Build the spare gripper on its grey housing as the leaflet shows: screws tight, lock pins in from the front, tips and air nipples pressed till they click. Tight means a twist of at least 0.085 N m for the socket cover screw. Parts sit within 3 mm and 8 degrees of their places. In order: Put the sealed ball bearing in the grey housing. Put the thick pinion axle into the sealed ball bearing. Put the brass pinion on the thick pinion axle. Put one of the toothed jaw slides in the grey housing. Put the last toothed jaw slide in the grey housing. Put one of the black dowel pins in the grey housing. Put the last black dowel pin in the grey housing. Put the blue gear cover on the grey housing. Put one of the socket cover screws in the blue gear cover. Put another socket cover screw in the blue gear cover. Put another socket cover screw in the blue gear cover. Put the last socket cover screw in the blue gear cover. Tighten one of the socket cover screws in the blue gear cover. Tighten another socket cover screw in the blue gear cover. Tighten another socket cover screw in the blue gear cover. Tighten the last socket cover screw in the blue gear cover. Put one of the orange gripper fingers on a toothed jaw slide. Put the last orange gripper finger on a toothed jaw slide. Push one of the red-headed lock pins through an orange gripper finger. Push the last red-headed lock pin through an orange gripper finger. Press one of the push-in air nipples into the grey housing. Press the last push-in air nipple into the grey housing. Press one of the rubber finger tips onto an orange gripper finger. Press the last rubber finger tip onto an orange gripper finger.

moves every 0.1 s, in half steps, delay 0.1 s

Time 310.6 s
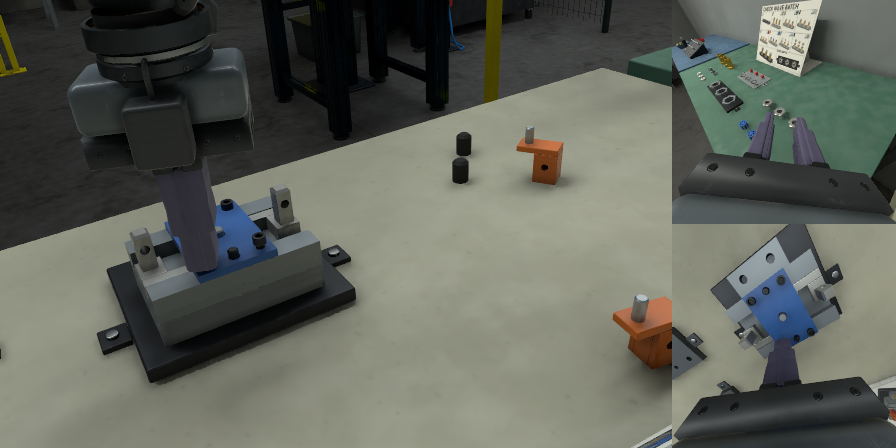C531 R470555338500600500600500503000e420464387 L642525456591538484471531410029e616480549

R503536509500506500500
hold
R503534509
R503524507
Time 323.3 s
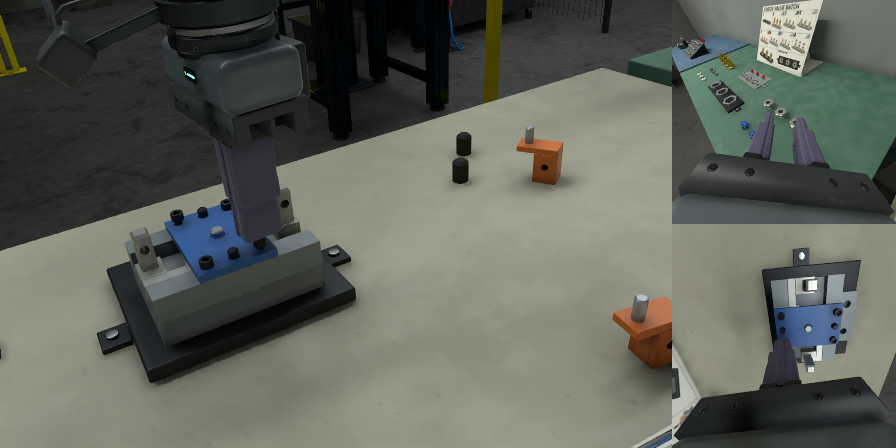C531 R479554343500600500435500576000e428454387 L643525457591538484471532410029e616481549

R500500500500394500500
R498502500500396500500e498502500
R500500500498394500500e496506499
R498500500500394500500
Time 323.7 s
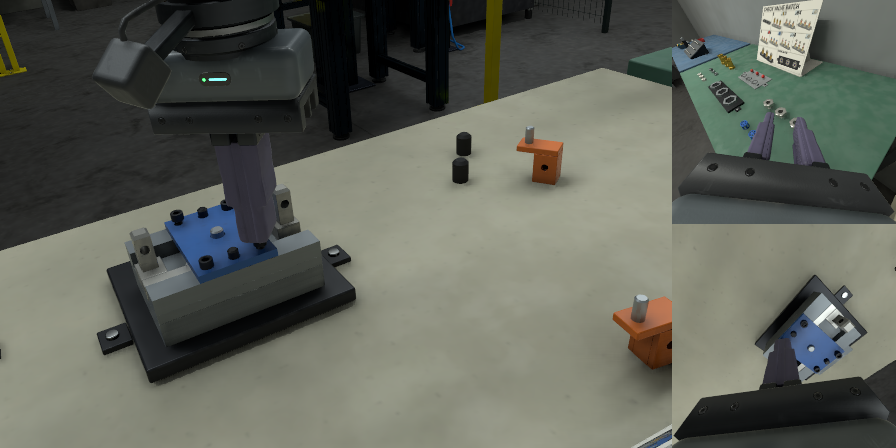C531 R480554343500600500400500507000e428453387 L643525457591538484471532410029e616480549

R500500500500394500500e500500500
R502498498500394500500e498502500
R500500500500394500500e498502500
R500500500500394500500e498502500
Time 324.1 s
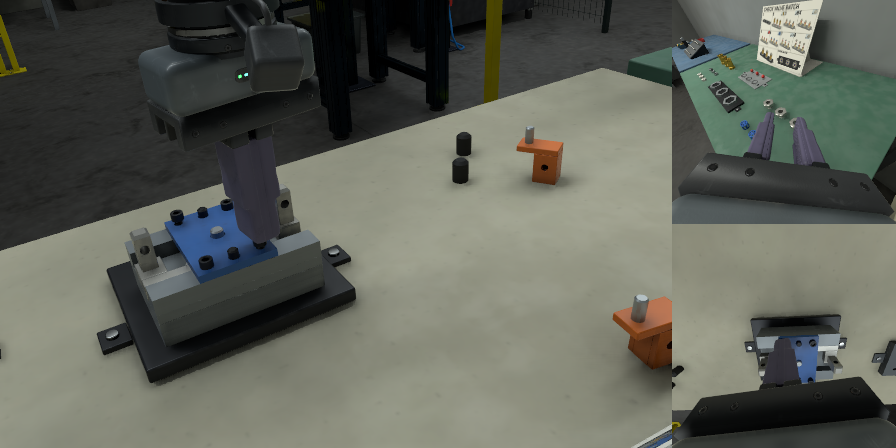C531 R479554343500600500426500433000e428454387 L643525457591538484471532410029e616481549

R498502500500396500500
R500500500500396500500e500500500
R500500500500394500500e496506499
R500500500500394500500
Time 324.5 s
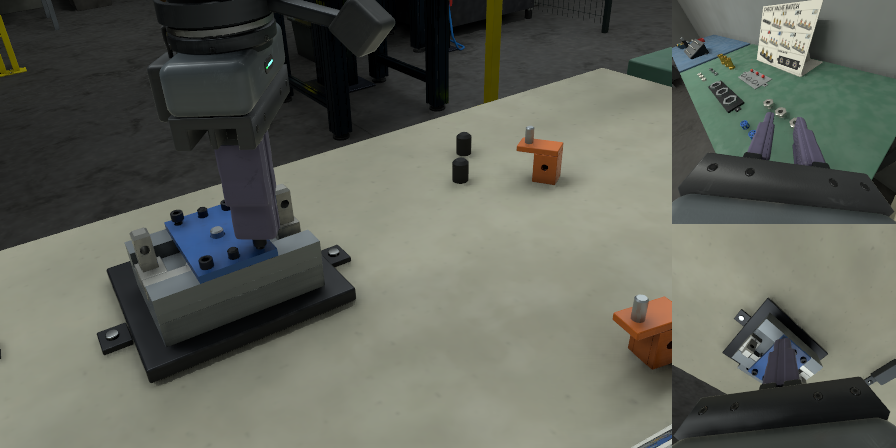C531 R479554343500600500497500400000e428453387 L643525457591538484471532410029e616481549

R502500500500394500500e506490501
R500500500500402500500
R500508502500438500500
R500514502500486500500
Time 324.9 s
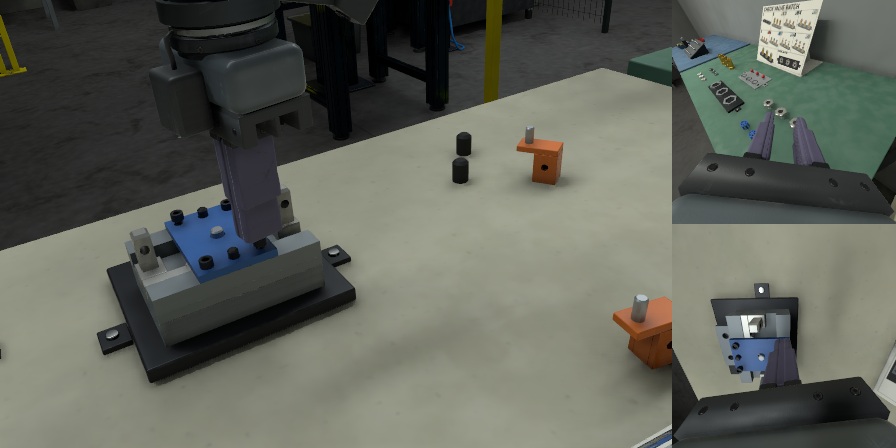C531 R479554343500600500568500427000e428452387 L643525457591538484471532410029e616480549

R500512502500542500500
R500510502500588500500
R500510502500608500500
R500510502500612500500
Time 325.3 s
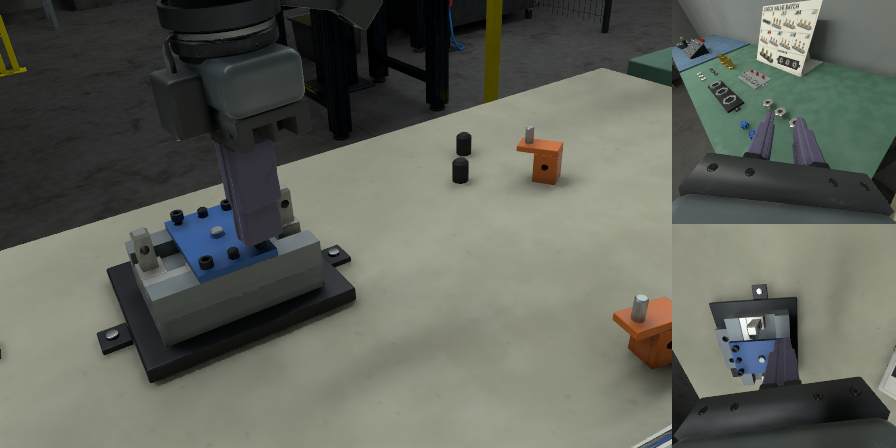C531 R480554343500600500550500413000e428454387 L643525457591538484471532410029e616480549

R500510502500612500500
R500510502500610500500e492518497
R499510504500612498500e492514499
R499510504500612498500
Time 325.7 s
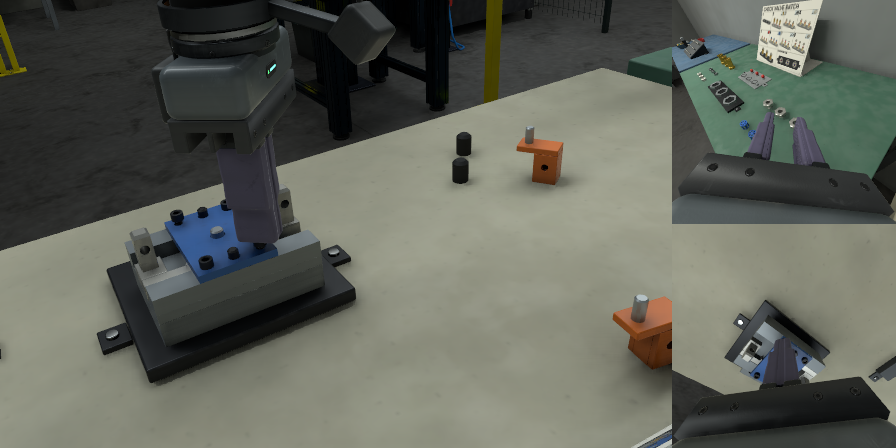C531 R480555343500600499470499405000e426458387 L643525457591538484471532410029e616480549

R499510504502612500500e500518500
R499510504502610500500e502514500
R499510506500612500500e496508499
R499510506500612500500e498502500
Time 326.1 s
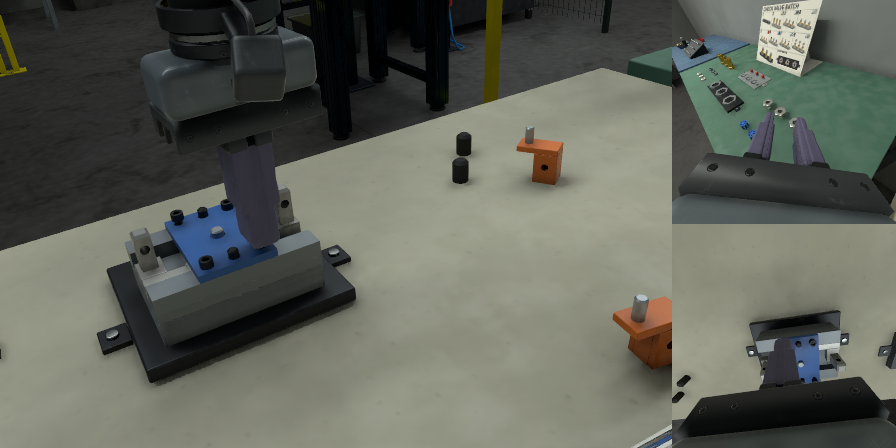C531 R479555343500600500409500458000e426461386 L643525457591538484471532410029e616481549

R499510506502610500500e500500498
R501510506502610500500e502508498
R501510506500612500500e500506500
R501510506500612500500e500504500
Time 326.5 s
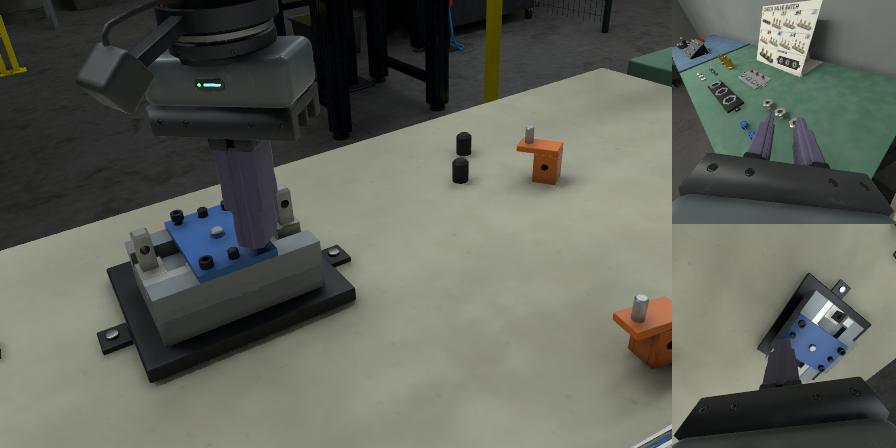C531 R479555343500600500407500538000e425461387 L643525457591538484471532410029e616481549

R501510506502610500500e502504498
R503510507502610498500e500508500
R503510505500612498500e502502502
R503510505500612500500e502500498
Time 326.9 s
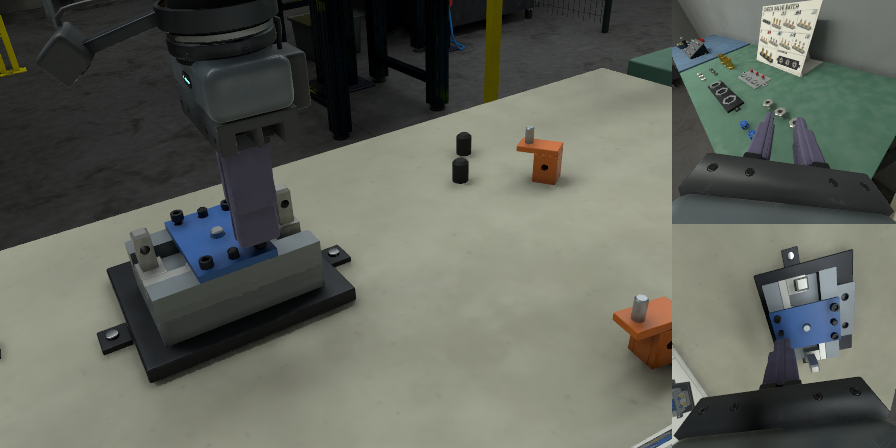C531 R479555343500600500465500594000e425461387 L643525457591538484471532410029e616481549

R503510505502612500500e504506499
R503510505502610498500e502504500
R504510503500610498500e498508500
R504510503500612500500e500504498
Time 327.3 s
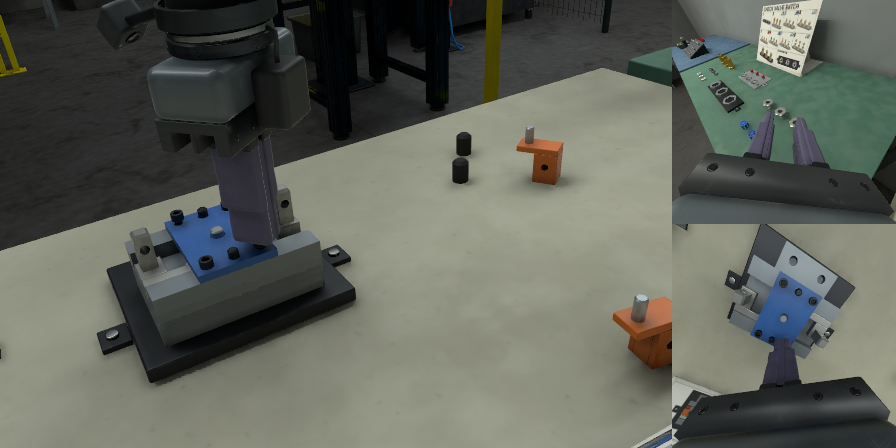C531 R479555343500600500546500589000e425461387 L643525457591538484471532410029e616480549

R504510503500612500500e504506501
R504510503500610500500e500518500
R504510503500612498500e494522499
R502510502500604498500
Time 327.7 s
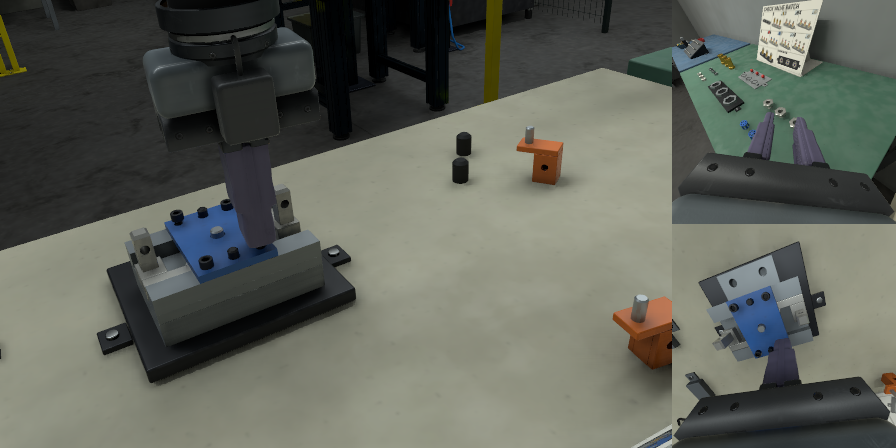C531 R479555343499600500596501526000e425462386 L643525457591538484471532410029e616480549

R502510502500566500500
R502510502500524500500
hold
hold
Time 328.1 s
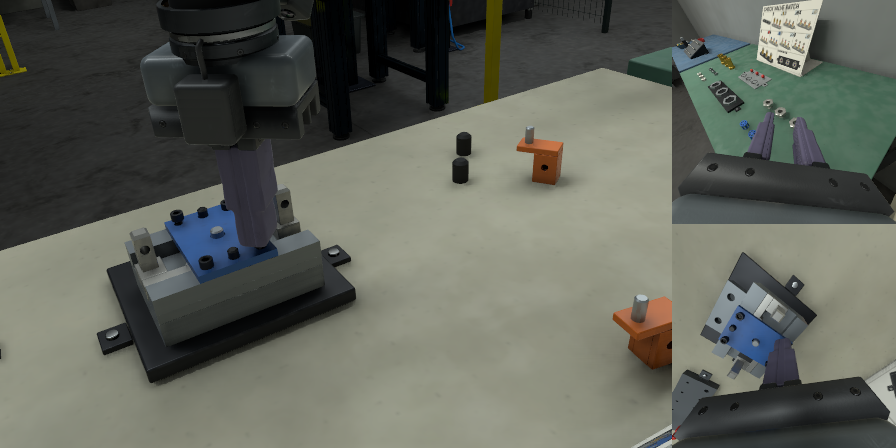C531 R479555343499600500597501478000e425464386 L643525457591538484471532410029e616480549

R502502500
R500496500500494500500
R502496500500456500500
R500496498500414500500e502470498
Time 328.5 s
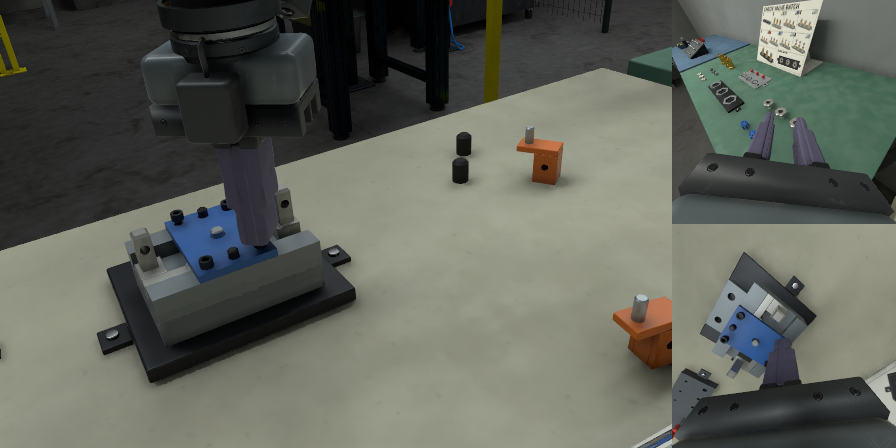C531 R479554343500600500599500484000e425464386 L643525457591538484471532410029e616480549

R500498498500396500500
R500498500500392500500e504472501
R500502502500392500500
R498500500500392500500
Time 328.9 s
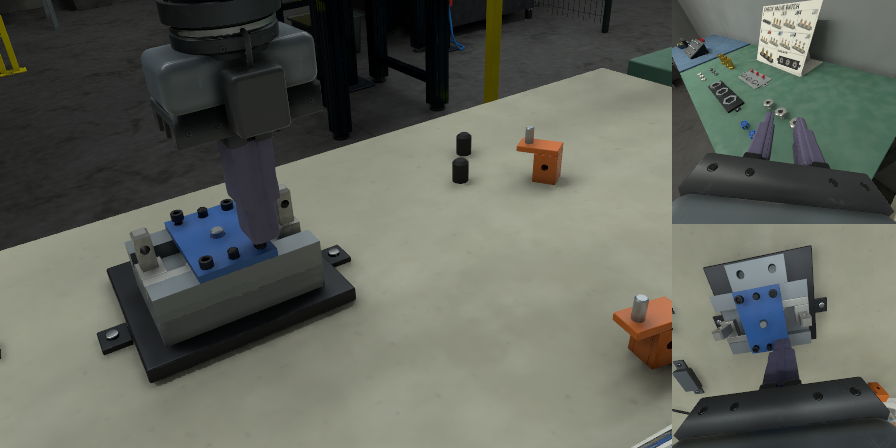C531 R479554343500600500581500558000e426459387 L643525457591538484471532410029e616480549

R498500500500392500500
R500500500500392500500
R500500500500392500500
R502500500500392500500e506494501
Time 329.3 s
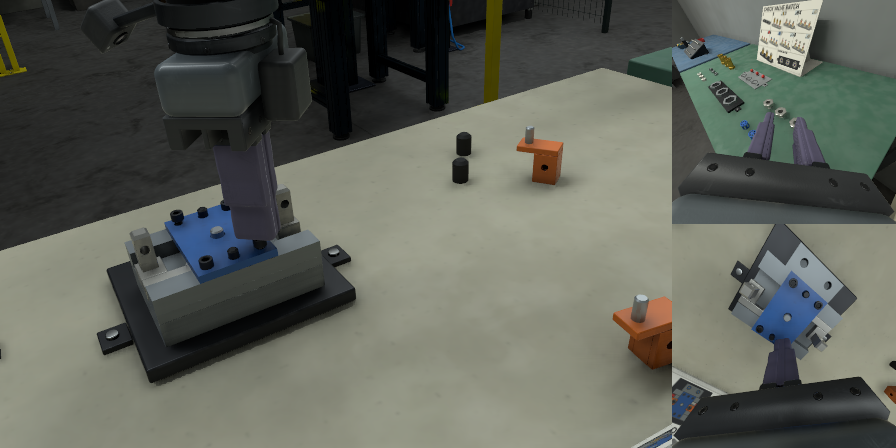C531 R479554343500600500513500599000e427455387 L643525457591538484471532410029e616480549

R500500498500392500500e502502500
R500502500500392500500
R500500500500390500500e500500500
R500500500500390500500
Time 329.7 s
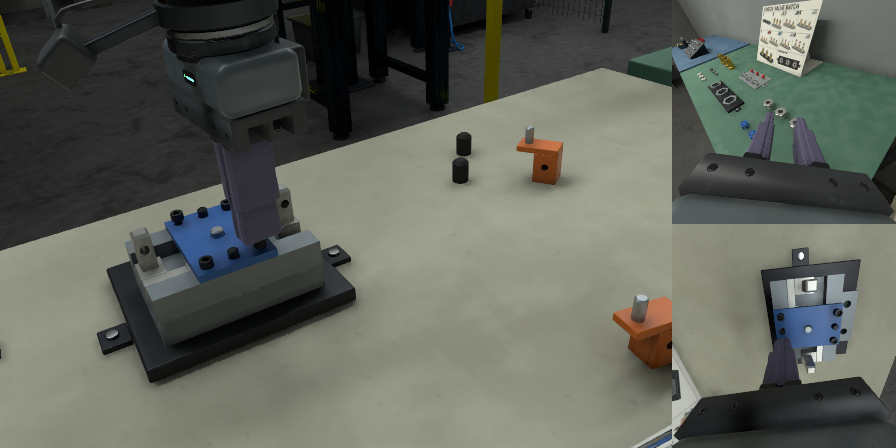C531 R479554343500600500436500576000e428454387 L643525457591538484471532410029e616481549

R498500500500392500500e498500500
R500498500500392500500e496504499
R500500500500394500500
R500502500500392500500e500500500
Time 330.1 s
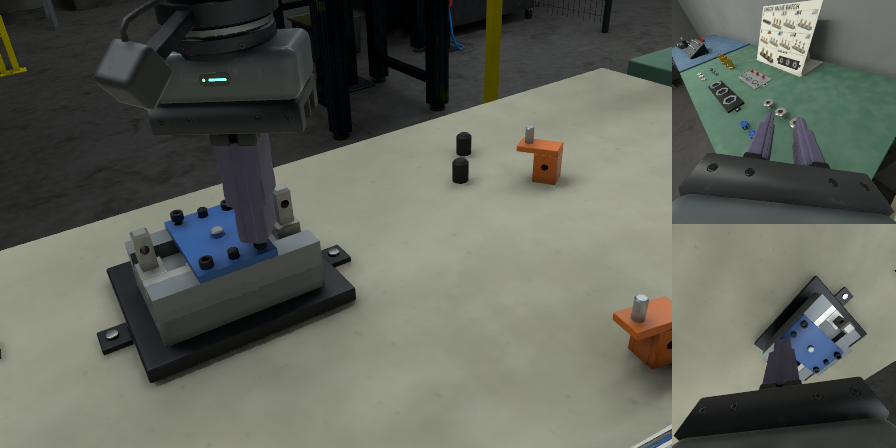C531 R479554343500600500400500505000e428454387 L643525457591538484471532410029e616480549

R500500500498390500500
R498500500500392500500e498502500
R500500500500392500500e496506499
R500502500500392500500e498504500
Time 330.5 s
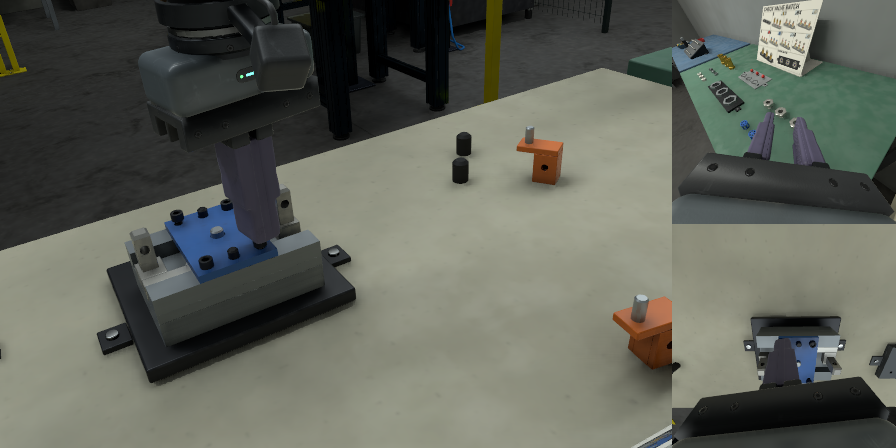C531 R479554343500600500429500430000e428453387 L643525457591538484471532410029e616480549

R502500500500392500500e500500500
R502500500500392500500e498502500
R500500500500392500500
R498500500500392500500e500500500
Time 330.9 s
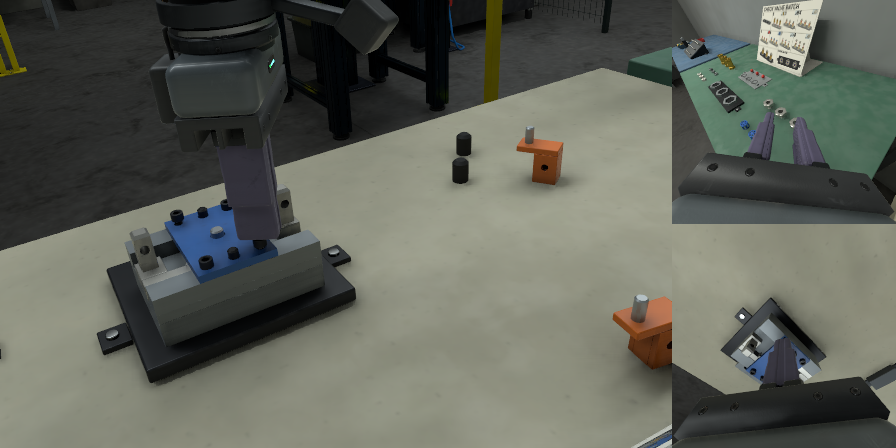C531 R479554343500600500503500400000e428454387 L643525457591538484471532410029e616480549

R500498500500392500500
R498502500500398500500
R502508500500436500500
R500514502500486500500
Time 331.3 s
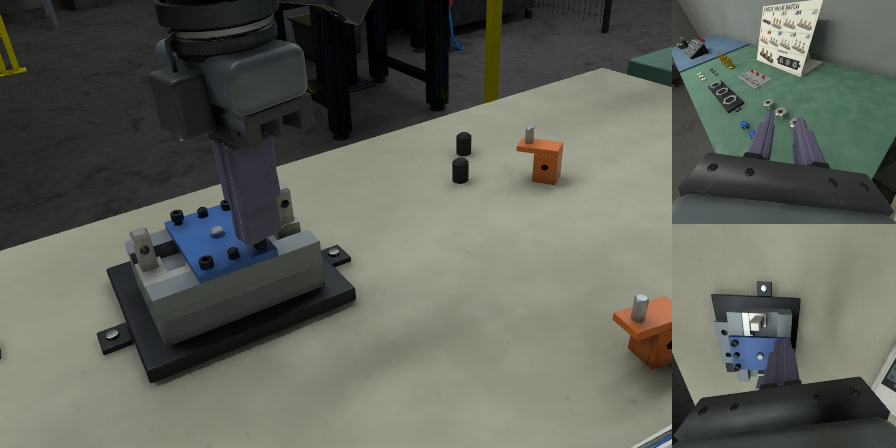C531 R479554343500600500571500430000e428452387 L643525457591538484471532410029e616481549

R500510502500544500500
R500510502500588500500
R500510502500606500500
R499510504500610500500
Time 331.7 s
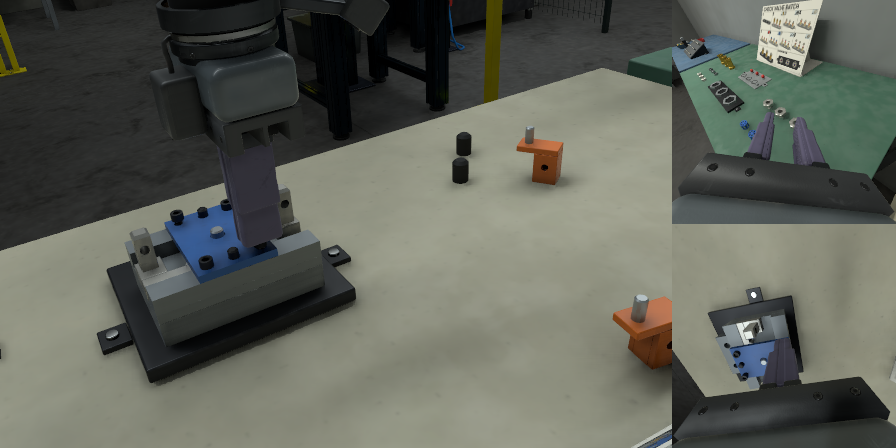C531 R479555343500600499539500408000e428454387 L643525457591538484471532410029e616480549

R499510504500612500500
R499510504502612498500e494522499
R499510504502612498500e496518499
R499510504500612500500
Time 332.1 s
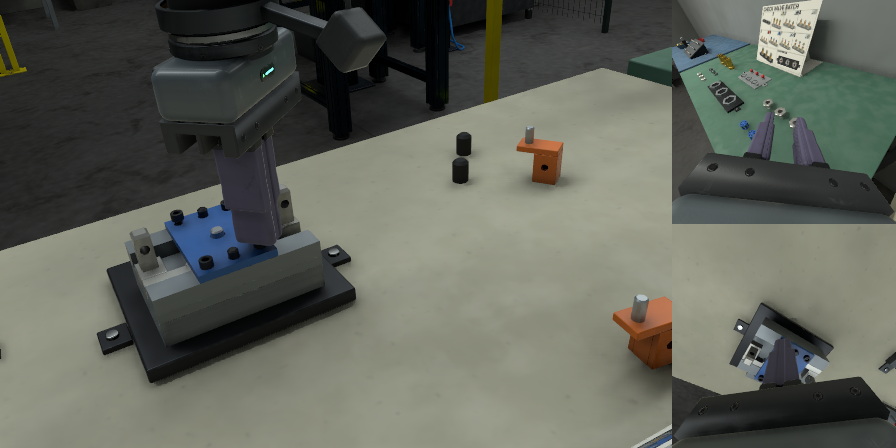C531 R479555343500600500458500409000e426459387 L643525457591538484471532410029e616481549

R499510504500612500500e498514502
R499510504500612500500e498512500
R501510506500610500500e502504502
R501510506502610500500e502504498
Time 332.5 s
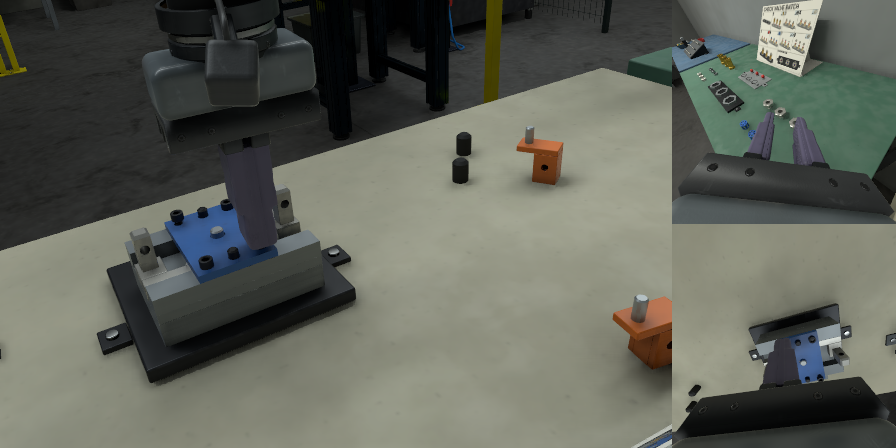C531 R479555343500600499405500470000e425461386 L643525457591538484471532410029e616480549

R501510506502610500500e502504498
R501510504500612500500e502506500
R501510504500612500500e502504500
R501510504500610498500e500500502
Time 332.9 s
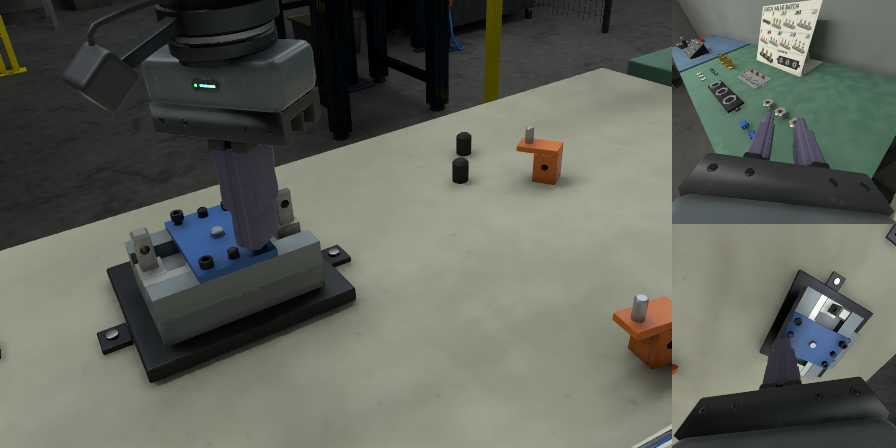C531 R479555343500600500413500550000e426461387 L643525457591538484471532410029e616480549

R501510504500610498500e500506500 Le500502500
R503510505500612500500e502508500
R503510505500612500500e502508500
R503510505500610500500e504504501
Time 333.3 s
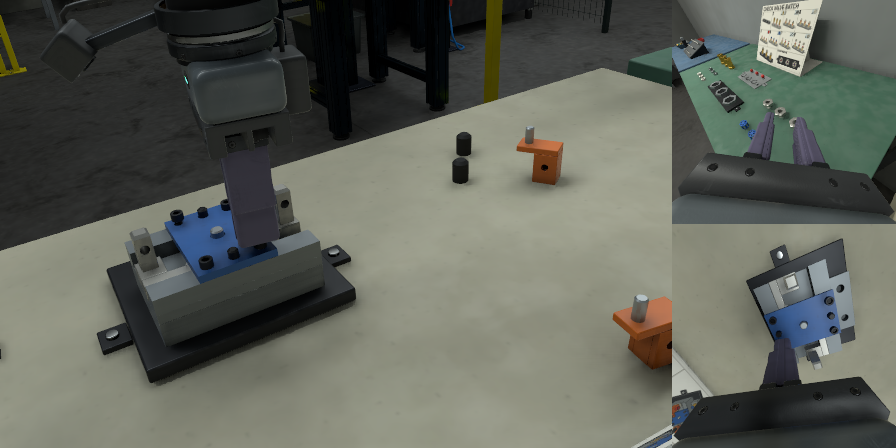C531 R479555343500600499478500598000e425461387 L642525457591538484471532410029e616481549

R503510505500610498500e500506502
R502510502500612498500e500504502
R502510502500612498500e502504500 Le500502500
R502510502500610500500e504506501
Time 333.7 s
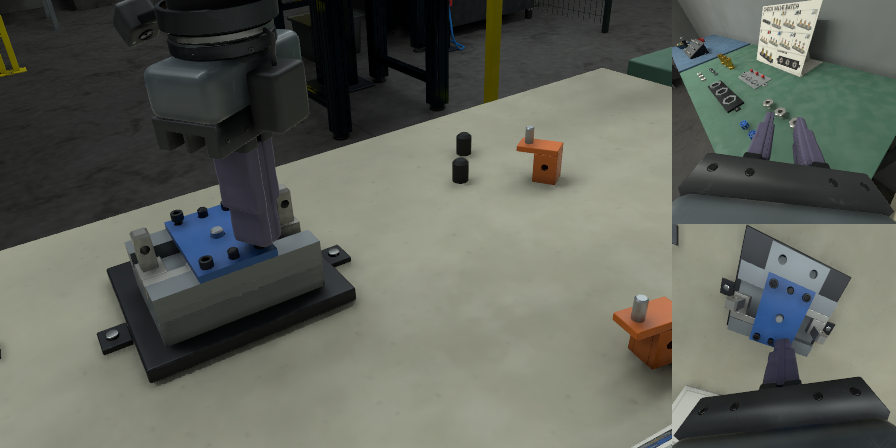C531 R479555343500600500557501582000e425461387 L643525457591538484471532410029e616481549

R502510502500612500500e502510500
R502510502500612498500e496516499
R502510502500610498500 Le500500500
R502510502500604500500
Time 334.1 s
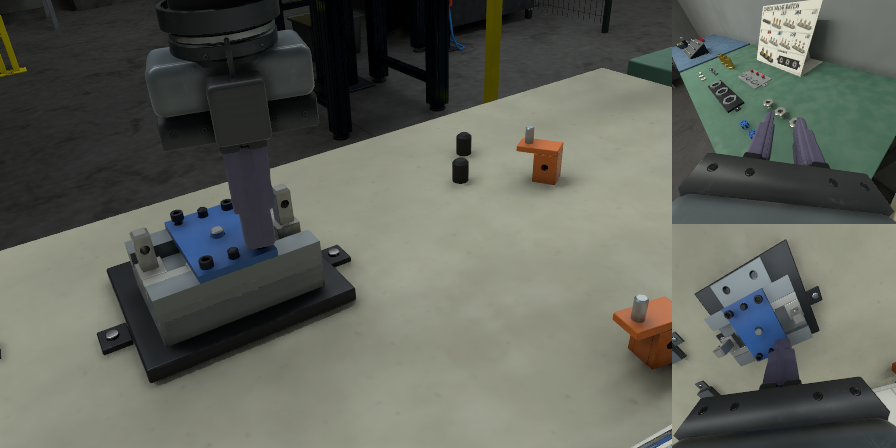C531 R479555343500600500599500514000e425462386 L643525457591538484471532410029e616480549

R502510502500566500500
hold
R500510502500506498500
hold
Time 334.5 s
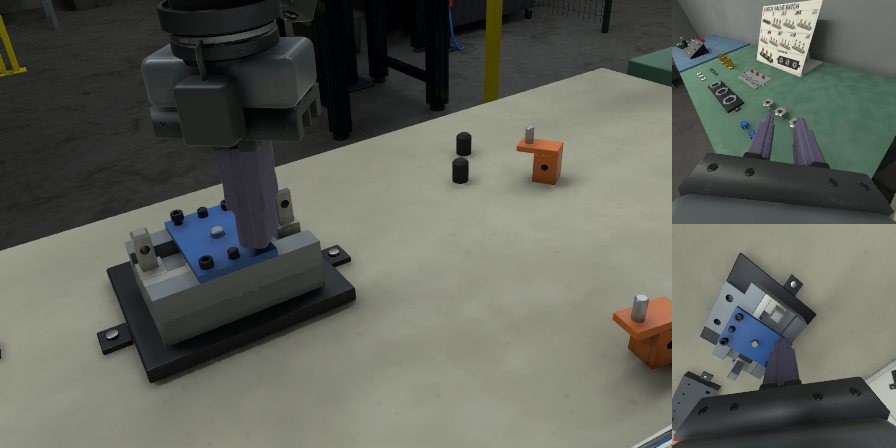C531 R479555343500600500597500476000e425465386 L643525457591538484471532410029e616480549

hold
R500502502
R500496500500494500500
R500496500500458500500e504478499
R500496498500418500500e510464500 Le500500500
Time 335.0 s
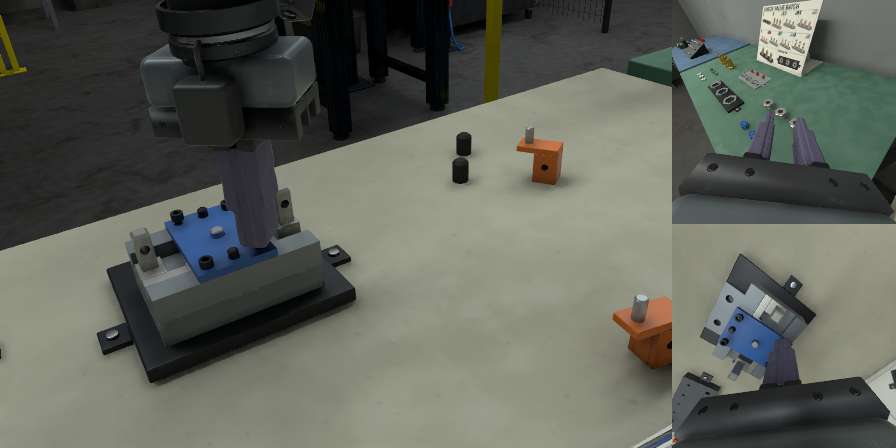C531 R479555343500600500597500477000e424465386 L643525457591538484471532410029e616481549

R500498498500400500500
R500500502500398500500
R502498500500398500500e508476501
R500500500500396500500
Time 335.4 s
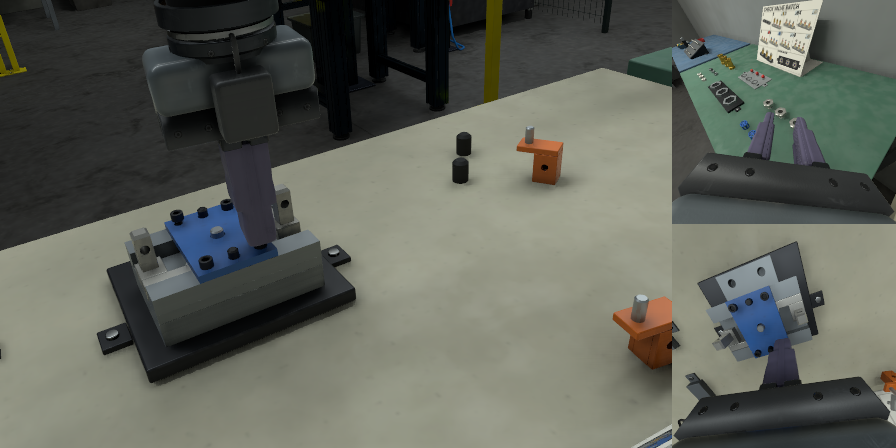C531 R479554343500600500590500544000e425460387 L643525457591538484471532410029e616481549

R500500500500396500500
R498500500500398500500
R500500500500398500500
R500500498500398500500
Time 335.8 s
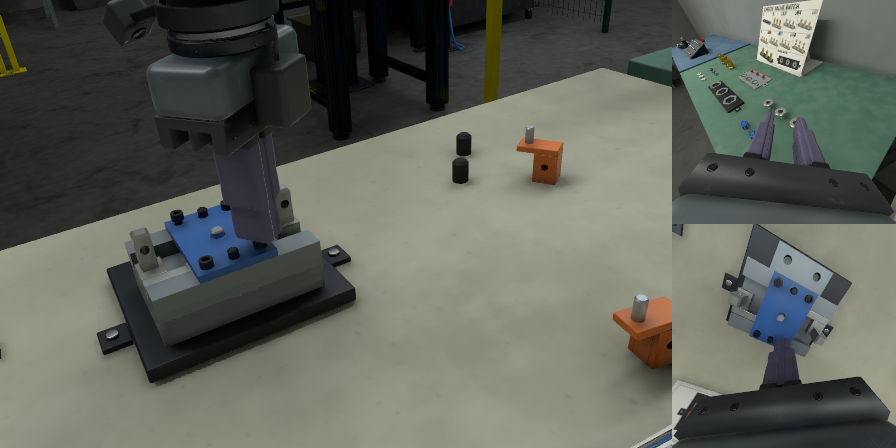C531 R479554343500600500533500595000e427455387 L643525457591538484471532410029e616481549

R500500500500398500500e500498500
R500500500498398500500e494506499
R498502500498396500500
R500502500500396500500e498502500
